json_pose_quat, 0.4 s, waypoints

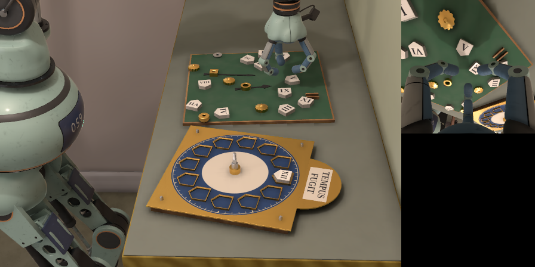R 550 132 58, -1 -1 -100, 28 -96 0, 38, tips 0 -27 133, 23 13 133, -24 14 133. Base. Camera 597 -1147 781, -16 80 -57, 99 16 -5
{"arm": {"position": [0.550, 0.132, 0.058], "rotation": [0.002, 0.990, 0.143, -0.007], "gripper": 0.038, "thumb": [0.000, -0.027, 0.133], "index": [0.023, 0.013, 0.133], "middle": [-0.024, 0.014, 0.133]}, "base": [0.000, 0.000, 0.000]}

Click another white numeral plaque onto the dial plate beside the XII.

{"arm": {"position": [0.542, 0.281, 0.044], "rotation": [0.002, 0.998, 0.068, -0.004]}}
